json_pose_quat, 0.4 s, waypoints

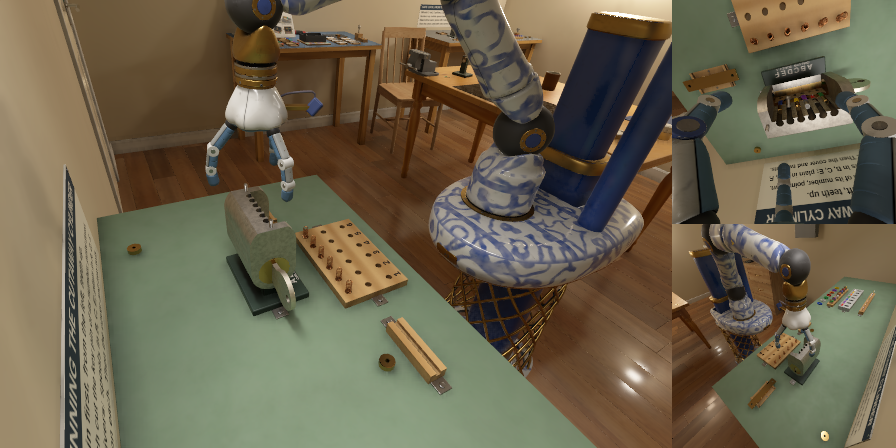R 580 -102 206, 2 0 -100, 68 73 2, 126, tips 0 -71 147, 62 36 147, -61 36 147. Base. Camera 767 443 514, -44 -69 -58, -87 49 7
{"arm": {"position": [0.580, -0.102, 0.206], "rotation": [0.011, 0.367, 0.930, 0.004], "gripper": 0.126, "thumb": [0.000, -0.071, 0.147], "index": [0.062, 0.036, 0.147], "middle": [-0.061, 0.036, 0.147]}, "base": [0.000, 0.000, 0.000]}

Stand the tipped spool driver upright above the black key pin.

{"arm": {"position": [0.577, -0.098, 0.199], "rotation": [0.098, 0.243, 0.965, 0.014], "gripper": 0.098, "thumb": [0.000, -0.061, 0.147], "index": [0.048, 0.028, 0.147], "middle": [-0.046, 0.026, 0.147]}}
